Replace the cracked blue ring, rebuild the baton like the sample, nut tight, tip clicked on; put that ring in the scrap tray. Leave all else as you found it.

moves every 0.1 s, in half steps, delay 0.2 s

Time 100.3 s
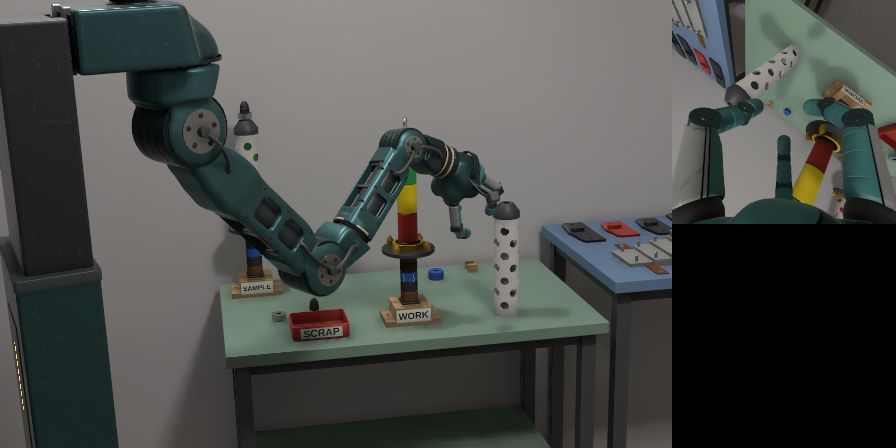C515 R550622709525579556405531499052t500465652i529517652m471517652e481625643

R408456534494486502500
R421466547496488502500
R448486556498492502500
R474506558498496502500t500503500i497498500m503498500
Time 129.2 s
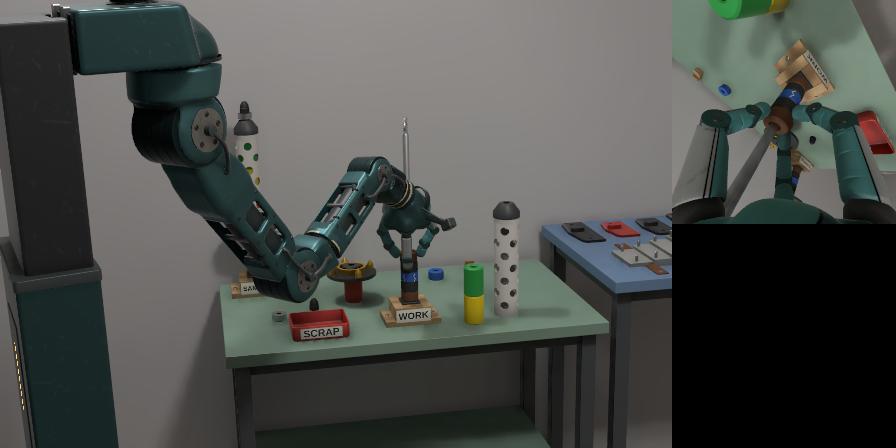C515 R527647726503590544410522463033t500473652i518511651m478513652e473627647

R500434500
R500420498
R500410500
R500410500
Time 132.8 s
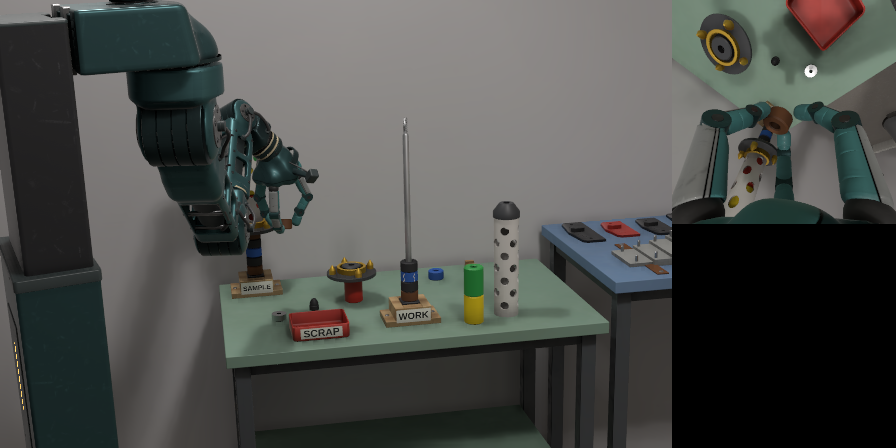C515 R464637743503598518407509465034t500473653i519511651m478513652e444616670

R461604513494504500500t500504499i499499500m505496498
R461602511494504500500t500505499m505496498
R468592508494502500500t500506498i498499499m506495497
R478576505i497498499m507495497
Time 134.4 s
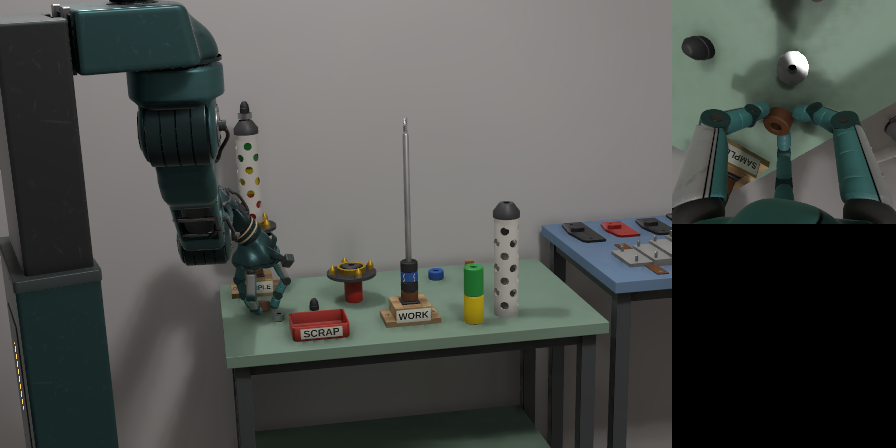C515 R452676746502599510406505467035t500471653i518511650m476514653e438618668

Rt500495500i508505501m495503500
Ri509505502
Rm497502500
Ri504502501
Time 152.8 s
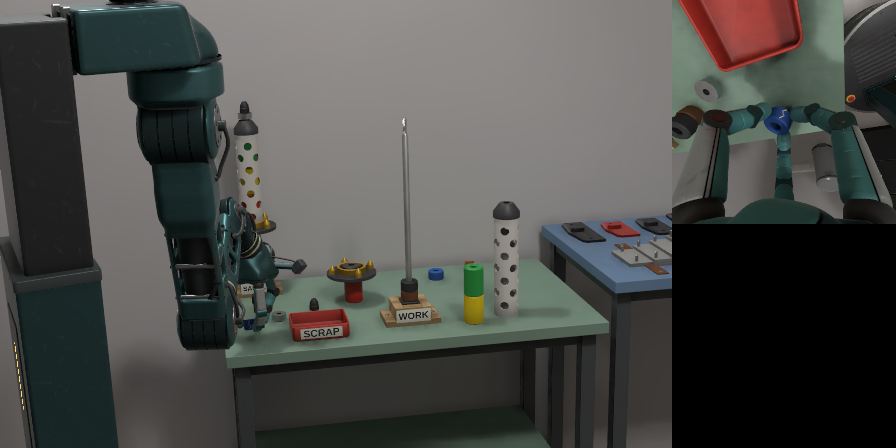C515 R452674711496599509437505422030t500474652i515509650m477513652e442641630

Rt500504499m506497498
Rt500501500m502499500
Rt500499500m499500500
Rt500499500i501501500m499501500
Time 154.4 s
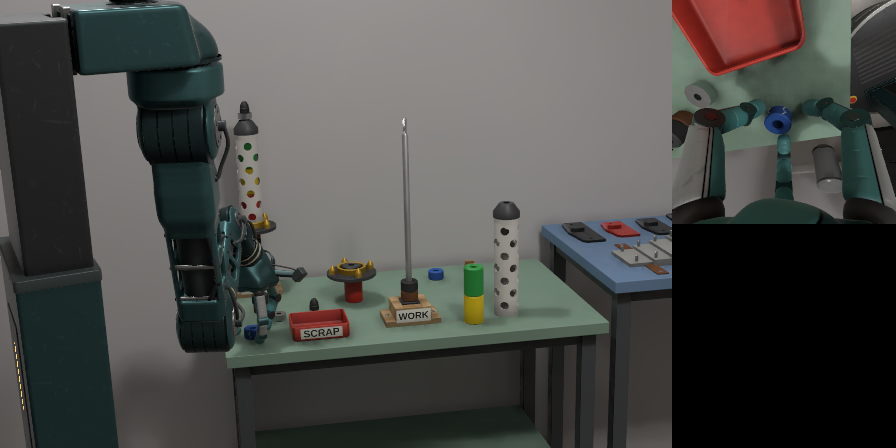C515 R452673711496599510437506423051t500466653i529517652m471517652e442642630

R470452470513494507500
R453466459521490511500
R443484454525488514500
R437494450527488516500
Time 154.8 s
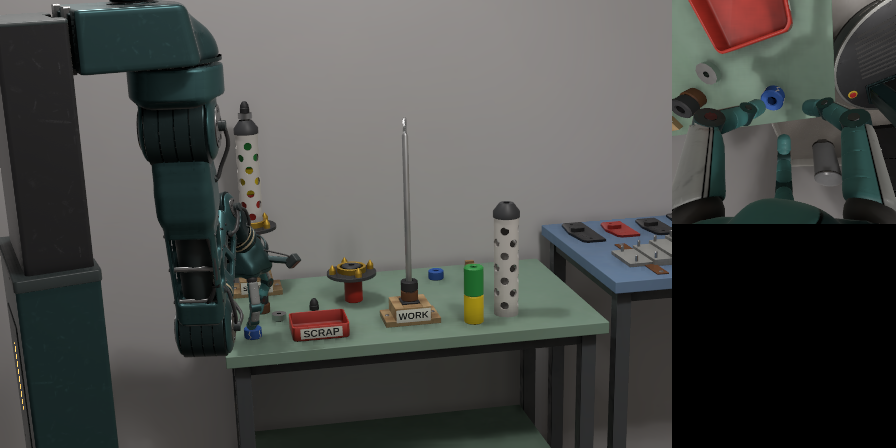C515 R444665704490597521441511420051t500466653i529517652m471517652e441643623

R436496448529488516500
R436496448529488516500
R437498450527488516500
R437498452527488516500
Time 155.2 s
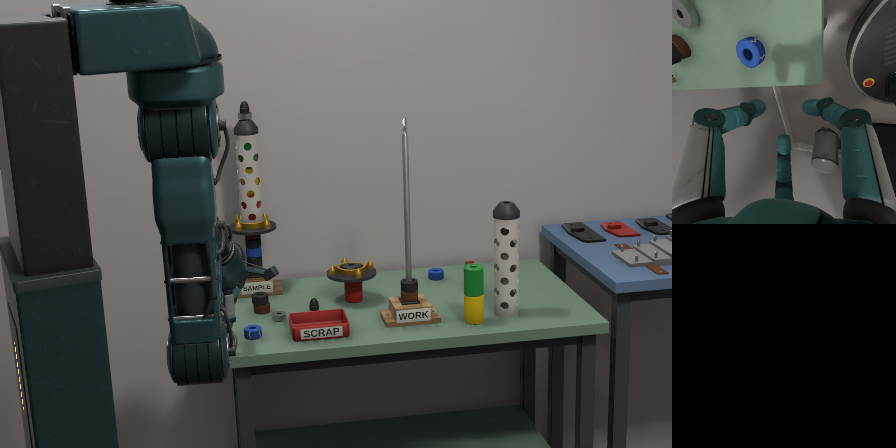C515 R430664694477589539446521419051t500466653i529517652m471517652e442645601

R439498452527488514500
R449498459523490513500
R462498470517492509500
R479500485508496505500
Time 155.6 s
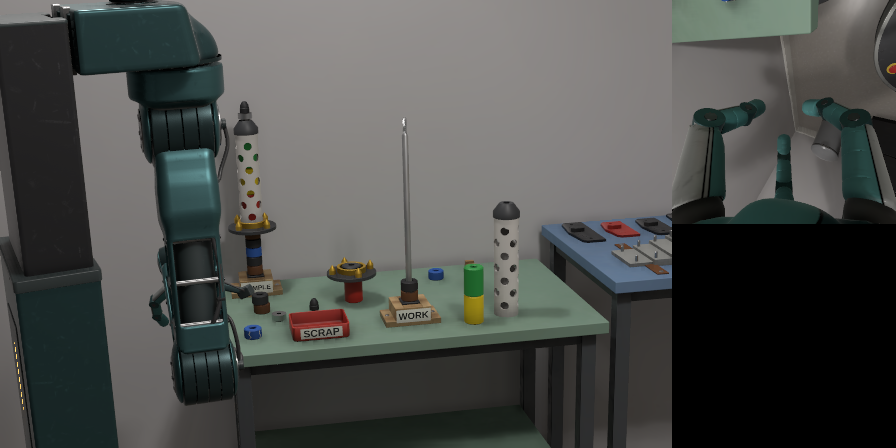C515 R419663686467580551450530419051t500466653i529517652m471517652e448642582

hold
R500500500500500502500
R500500500
hold
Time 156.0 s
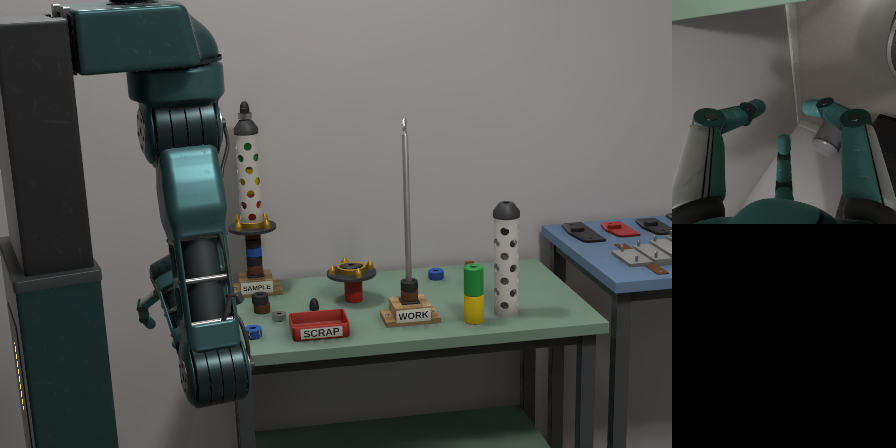C515 R417663684464577553450532419051t500466653i529517652m471517652e451641579

B500500499
B504500493
B512500481
B521499467
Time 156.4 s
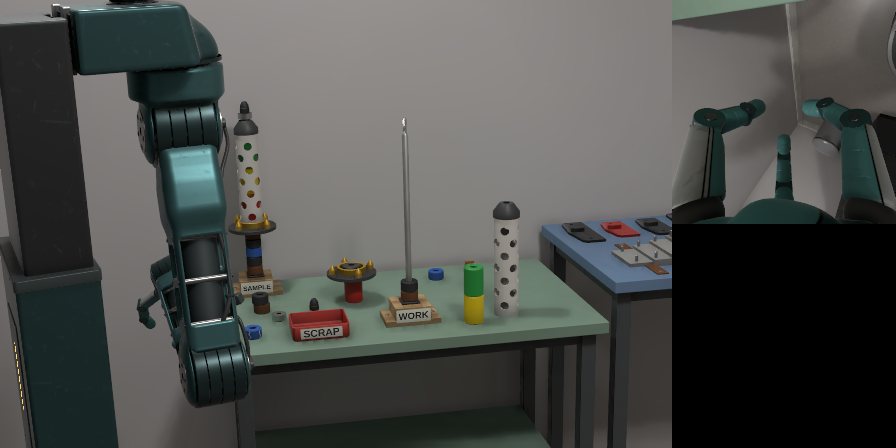C515 R417663684464576553450532420051t500466653i529517652m471517652e451641579

R506500501 B528499453
B535498443
B541498434
R502500500 B545497427
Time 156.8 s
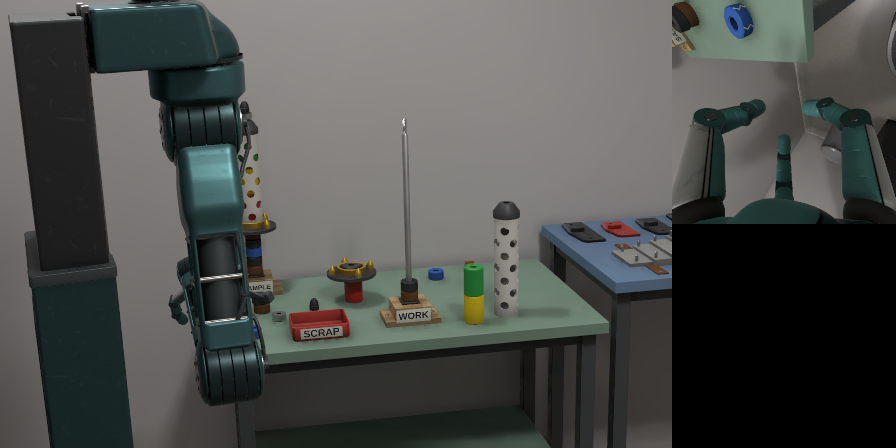C515 R438663688471577557440532426051t500466653i529517652m471517652e458641580

B547497423
B549496421
B548496423
B546497426
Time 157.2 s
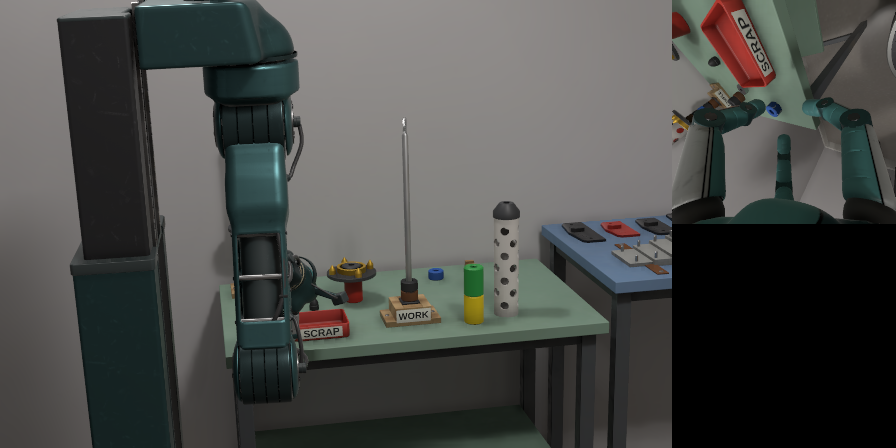C515 R477663688484577562426532441051t500466653i529517652m471517652e472641578

B542497434
B537498440
B531498450
B524499463
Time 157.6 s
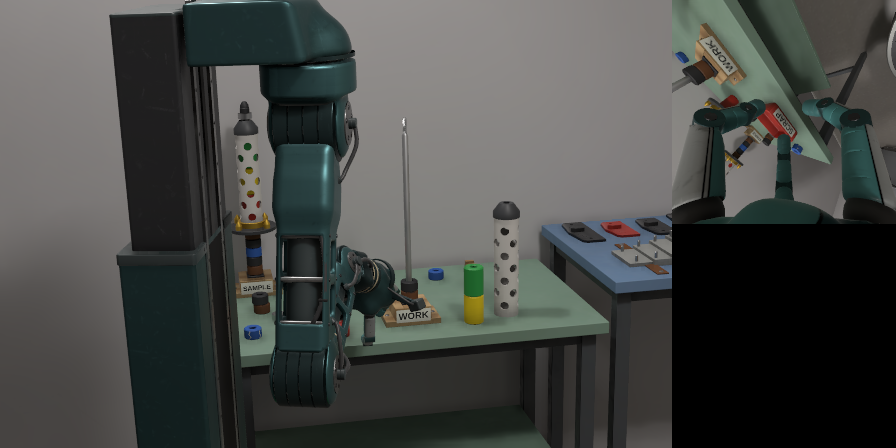C515 R511663681496576564415532457051t500466653i529517652m471517652e484641573

B516499476
R496500501
B504499502
B508499513
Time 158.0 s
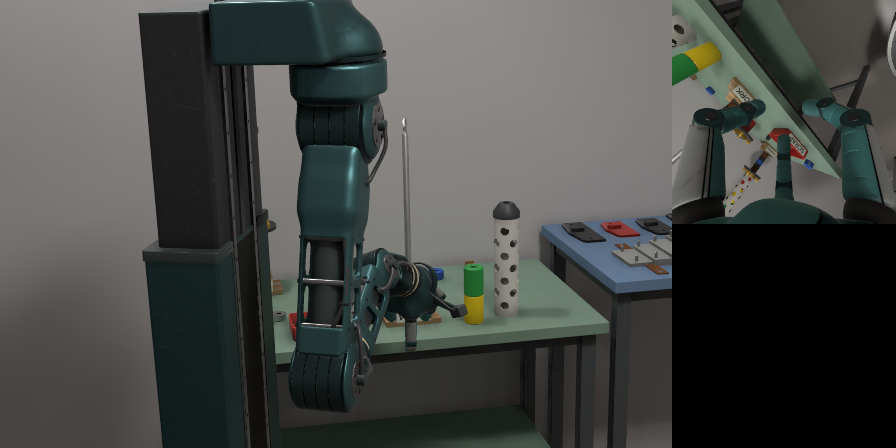C515 R524663676501576565412532464051t500466653i529517652m471517652e489641571

B517500524
R504500499 B525500537
B532501547
B538501556
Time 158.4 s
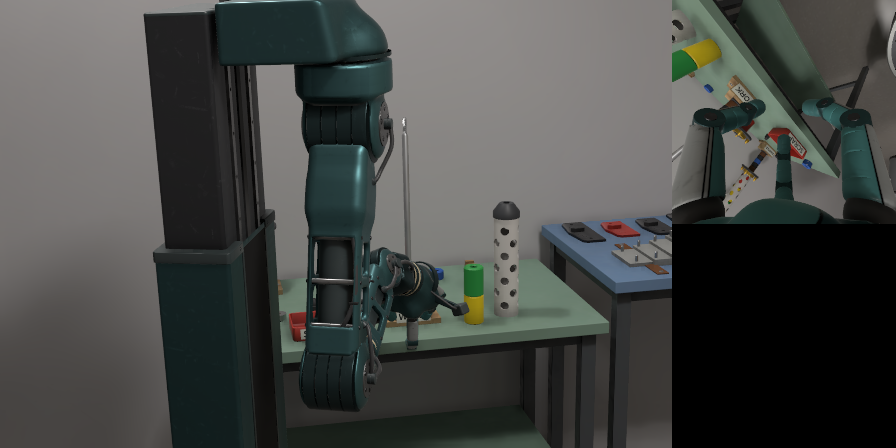C515 R525663677498577564414532459051t500466653i529517652m471517652e497641570

R499500503 B544502564
R499500503500498500500 B549503571
B553504578
B556504582
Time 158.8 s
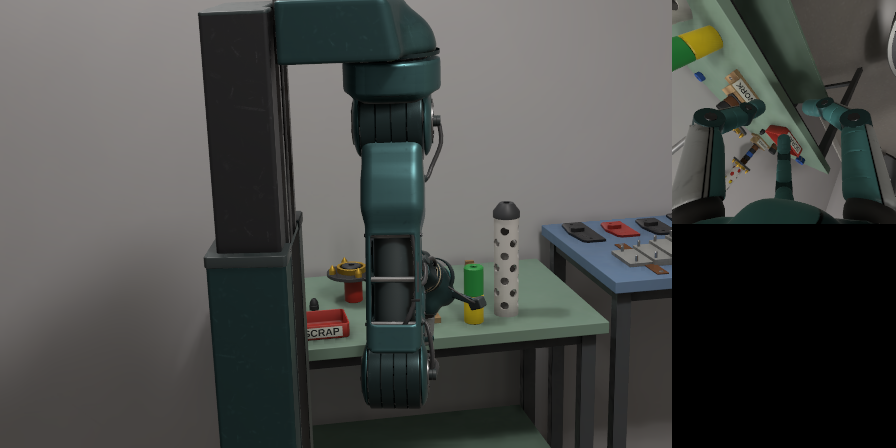C515 R529663681487576563423532445051t500466653i529517652m471517652e520641572

B558505584
B559505586
B560505585
B559505583
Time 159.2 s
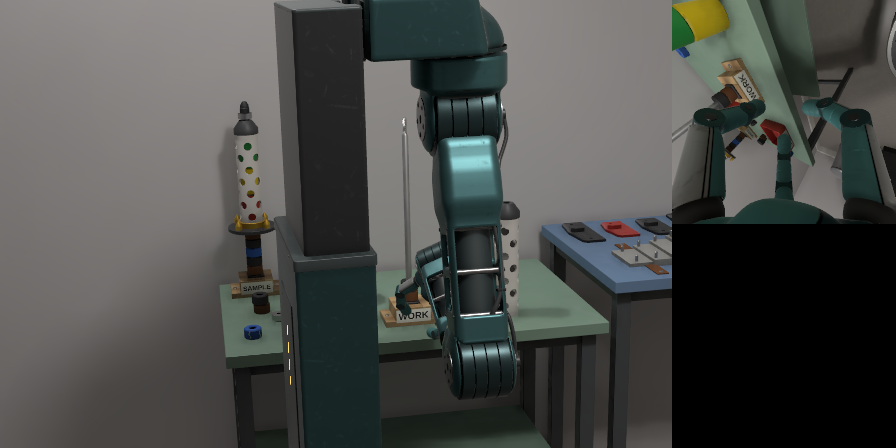C515 R533663688472576558438532428051t500466653i529517652m471517652e549641579

B557505581
B554505576
B551504569
B546504562
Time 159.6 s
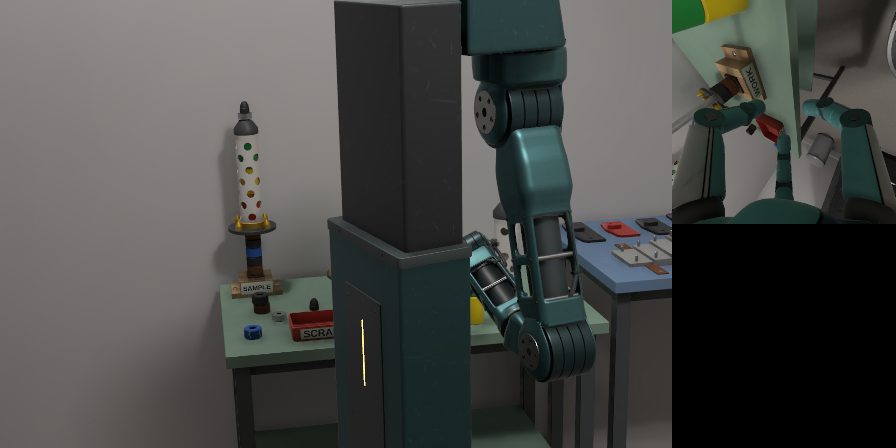C515 R535663696459576550457532415051t500466653i529517652m471517652e577641594

B541503555
B535503547
B528502537
B520502527
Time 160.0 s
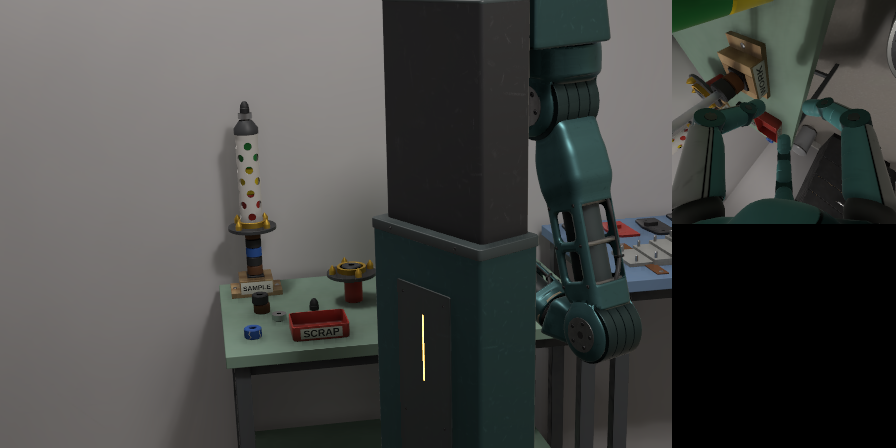C515 R535663702451576542472532409051t500466653i529517652m471517652e594641608

B513501516
R500500498 B506501508
hold
hold
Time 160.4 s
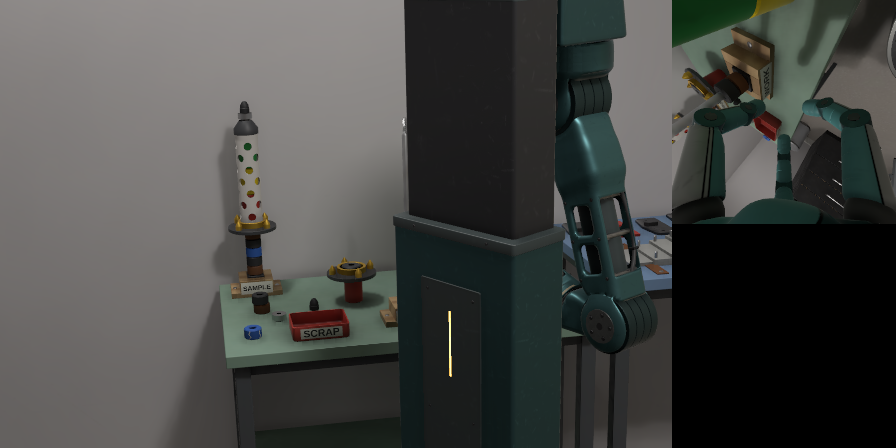C515 R536663704449576539477532408051t500466653i529517652m471517652e599641614

hold
R500500500500502500500
hold
hold
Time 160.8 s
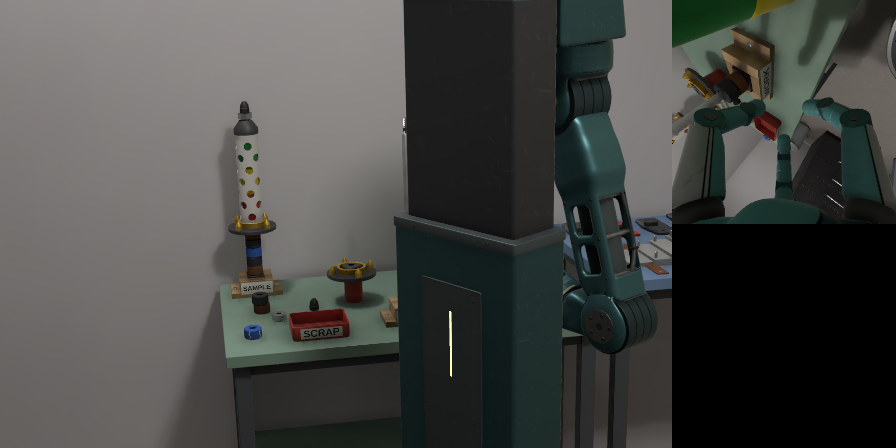C515 R536663704449576539477532408051t500466653i529517652m471517652e599641614

hold
R501488502497512497500 B500500500
R502476507491524494500
R503466511489532493500
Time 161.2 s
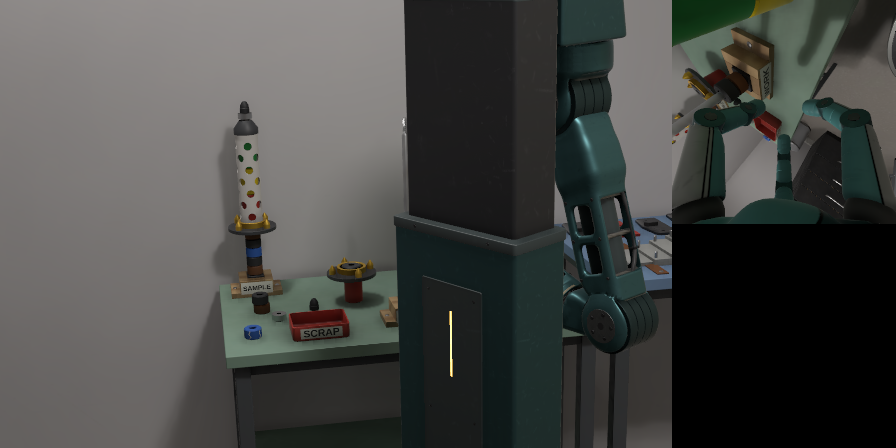C515 R536662704451577540474531409051t500466653i529517652m471517652e600641615

R507466512490534491500
R509462515490534491500
R510460517490534491500
R512456519490534491500
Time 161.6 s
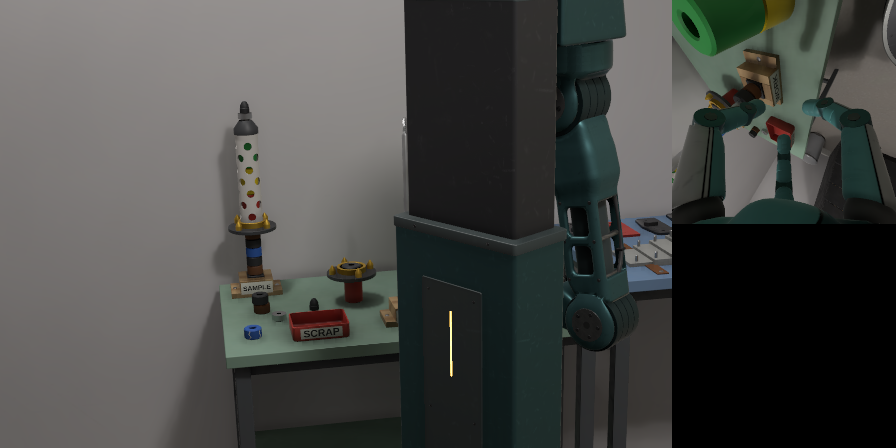C515 R538655707465582545455527415051t500466653i529517652m471517652e593644627

R517450525487534493500
R522442534489532493500
R530434546491528494500
R536432554493518494500
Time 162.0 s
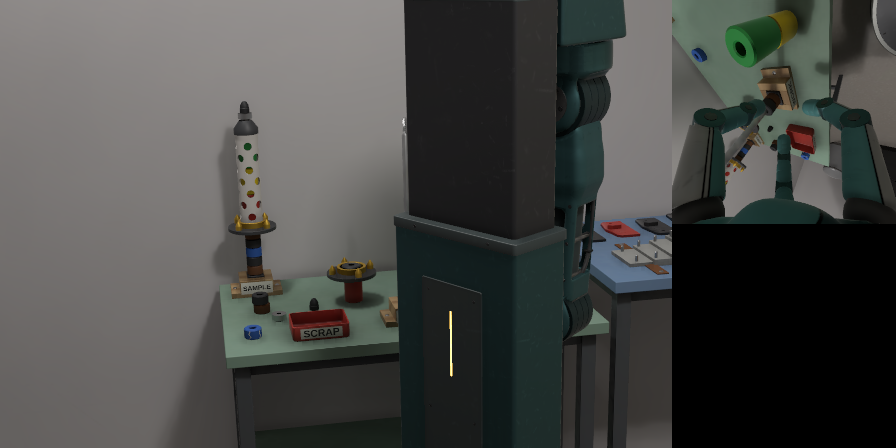C515 R542645712480587545437524426051t500466653i529517652m471517652e577645642

R539434559497510497500
R540438563
R538444571499502498500
R530456581495498497500
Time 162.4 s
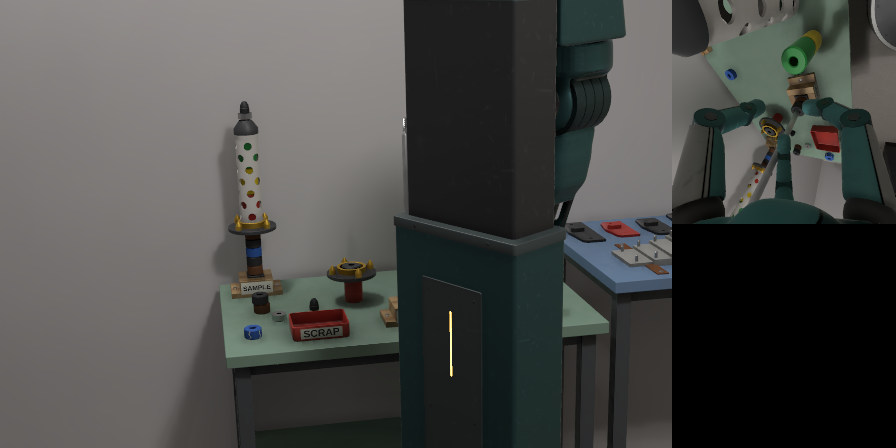C515 R549631724486589544431523432051t500466653i529517652m471517652e566640659

R519472591493494496500
R507494596489490495500
R497512596487490495500
R488530592485488492500
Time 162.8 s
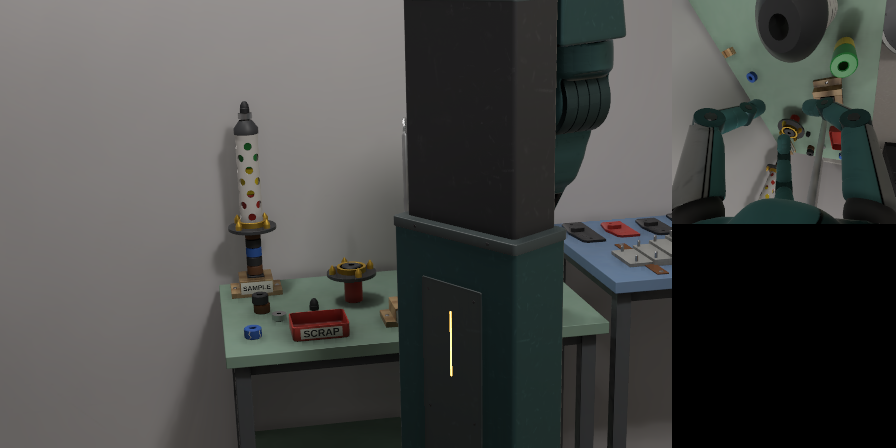C515 R554625745487592536435519427051t500466653i529517652m471517652e564632677

R481542588485486492500
R478554583485486494500
R481560580485488494500
R484568572487490495500
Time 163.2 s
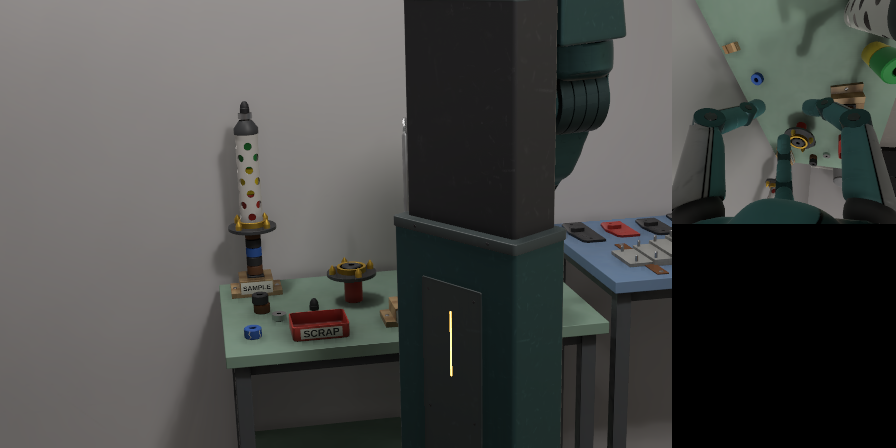C515 R551633761489596525442514420051t500466653i529517652m471517652e564625688

R488574567489492495500
R491580562491492494500
R492582558493494494500
R493582556493494494500
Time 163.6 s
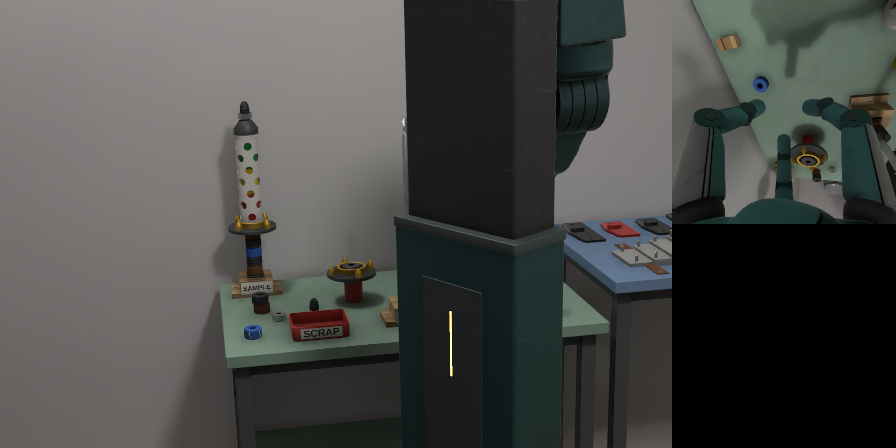C515 R549647775492599514448508415051t500466653i529517652m471517652e563619695

R495578552493494496500
R496566542495496497500
R497548530497496497500
R495526513
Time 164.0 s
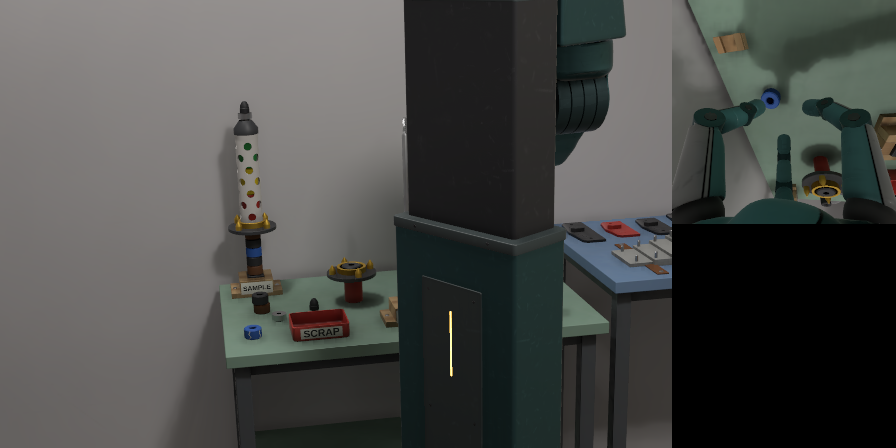C515 R549663786495600508451504413051t500466653i529517652m471517652e562609703

R497510503
hold
hold
hold
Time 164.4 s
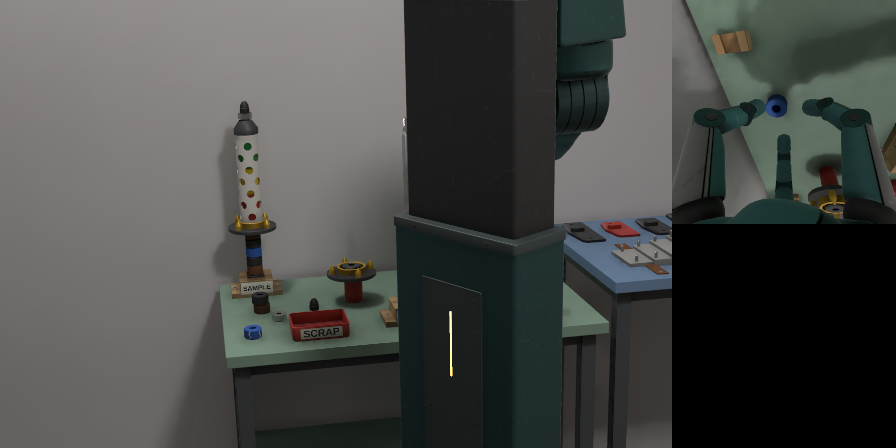C515 R548666787496600507452504412051t500466653i529517652m471517652e562606705

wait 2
R498502500
hold
R500500500
hold
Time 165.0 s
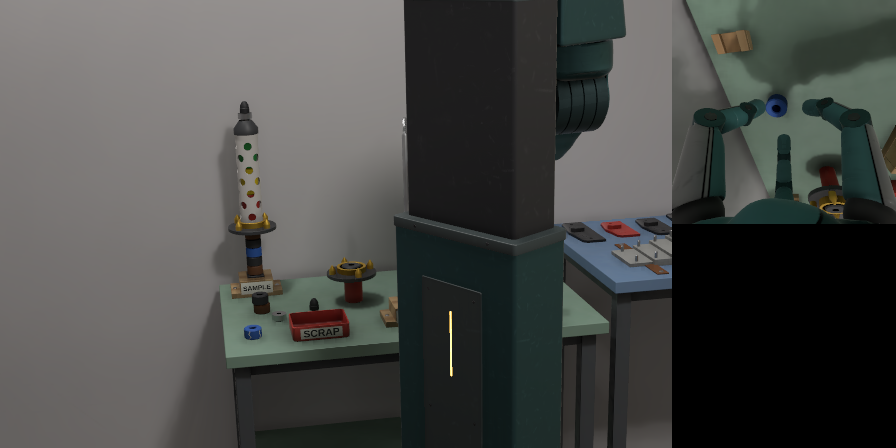C515 R548666788496600507452504412051t500466653i529517652m471517652e562606705

hold
R500512500
R498526500
R498536501
R498538501t500503500i498499500m502499500
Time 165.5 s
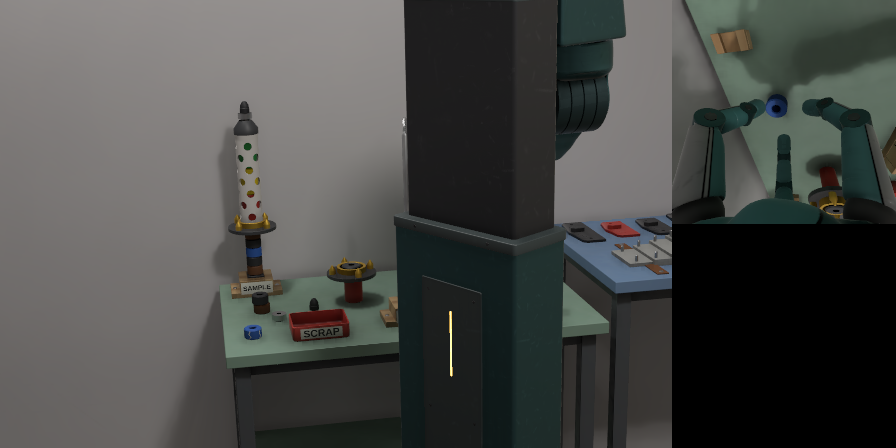C515 R548668787496600507452504412051t500466653i529517652m471517652e561606705

R500534502t500505500i496498500m507496500
R500528502t500505500i496498500m508495500
R500514502t500505500i496498500m504498500
Rt500505500i496498500m503498500
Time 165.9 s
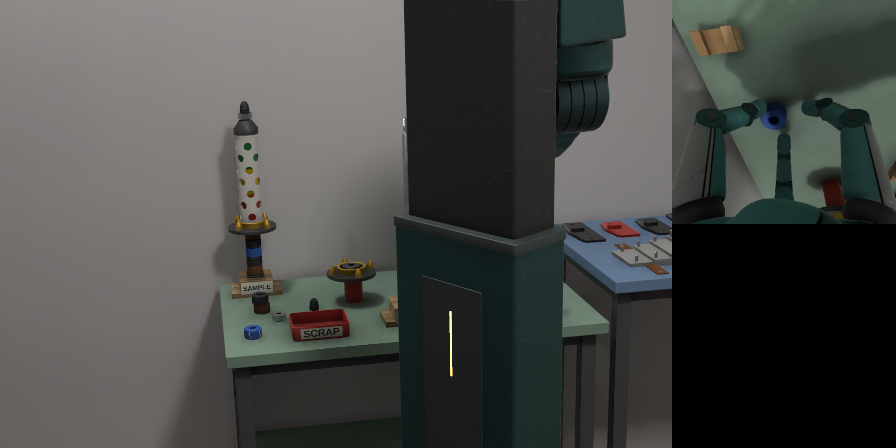C515 R548675788496600507452504412044t500470653i527515652m475515652e561602707

Rt500500499i496498500m499500500
Rt500503499i497498499m505497499
Rt500506497i494497497m509495496
hold
